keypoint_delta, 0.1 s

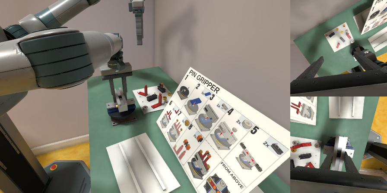R -133 408 615, -1 100 0, -95 -1 -31, 40. L -30 180 803, 0 100 0, -2 0 -100, 128. Base. Camera 519, -2 55 84, 100 3 0

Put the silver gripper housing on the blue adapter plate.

R500505500462500488537500513 L500500500500500500500500500 B500500500
